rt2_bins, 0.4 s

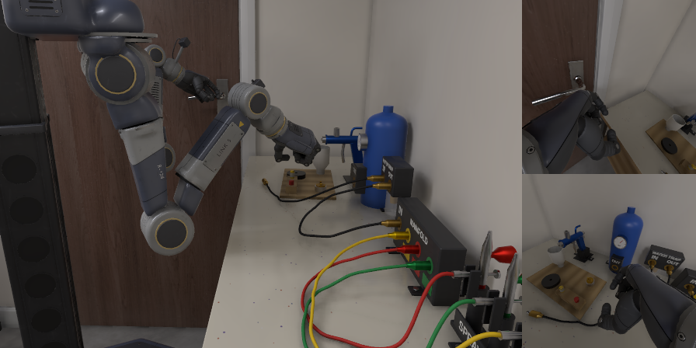R 474 -134 919, 20 48 -85, 95 -31 5, 16, tips 17 25 106, 17 69 107, 6 43 74, -10 40 66, -21 40 59. L 412 291 1022, 52 -48 -71, -68 -73 0, 17, tips 17 -24 106, 17 -69 108, 7 -43 74, -10 -40 67, -21 -39 60. Base. Camera 9 -975 1179, 39 87 -29, 91 -40 0

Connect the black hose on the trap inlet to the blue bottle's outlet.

0 126 196 95 110 137 167 210 128 128 128 128 128 128 128 128 128 128 128 128 128 128 128 128 128 128 128 128 128 209 128 128 128 128 128 128 128 128 128 128 128 128 128 128 128 128 128 128
